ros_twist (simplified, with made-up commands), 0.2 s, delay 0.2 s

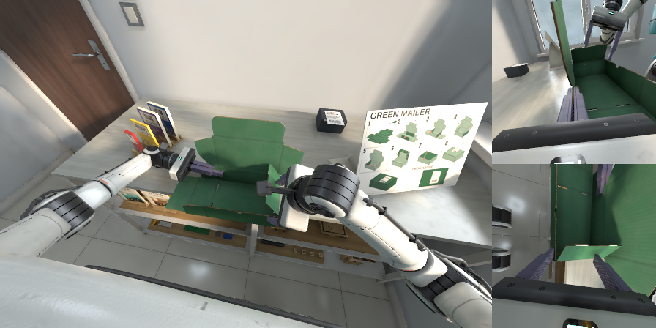R 394 -27 879, 39 21 -90, 92 -8 38, 100. L 500 180 832, 3 -99 -17, -100 -3 0, 2. Base. Head 11 49. Camera 146 14 1315, 64 13 -75, 19 -98 0

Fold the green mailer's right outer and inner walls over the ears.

right_twist: {linear: {x: 0.009, y: 0.063, z: -0.055}, angular: {x: -0.40, y: 0.47, z: 0.05}}
right_gripper: {position: 0.100}
left_twist: {linear: {x: 0.000, y: 0.000, z: 0.002}, angular: {x: 0.00, y: 0.00, z: 0.01}}
left_gripper: {position: 0.000}
cmd_vel: {linear: {x: 0.000, y: 0.000}, angular: {z: 0.00}}
head: {pan: 0.00, tilt: 0.00}
